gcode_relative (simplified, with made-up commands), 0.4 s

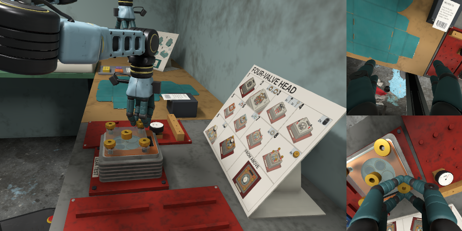R 402 -333 918, 0 0 -100, 66 75 0, 0, tips 19 -6 130, 19 5 130, -19 7 130, -19 -5 129. L 518 133 1090, 0 0 -100, 0 -100 0, 112, tips 19 66 131, 19 -66 131, -19 -66 131, -19 66 131. Base. Camera 155 -934 1213, 47 80 -38, 87 -48 7

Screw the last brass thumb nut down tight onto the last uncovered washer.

T1 G91 G1 X0.0 Y0.1 Z-0.2 A0.1 B0.1 C25.4 S9.0
T1 M100 (thumb) 0.5 -16.8 5.6
T1 M100 (index) 0.0 22.2 8.5
T1 M100 (middle) 0.0 21.2 8.1
T1 M100 (ring) 0.0 -21.2 8.2
